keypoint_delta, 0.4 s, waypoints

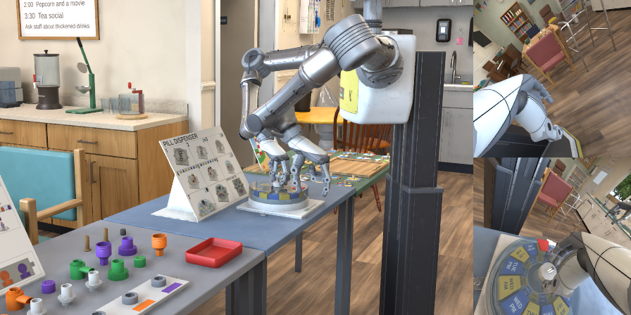R 156 498 2087, 1 100 0, 53 0 -85, 40, tips 14 22 134, 26 77 135, 7 78 136, -11 47 61. L 204 396 1542, 1 100 0, -91 1 42, 35, tips 13 -15 134, 16 -86 135, 7 -47 80, -11 -43 71. Base. Camera 600, 0 20 98, 100 0 0

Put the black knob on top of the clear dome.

R501434500491500514508500487t499493500i500509500m500509500r500497510 L500500500t500500500i500500500m500499499r500500500 B500500500
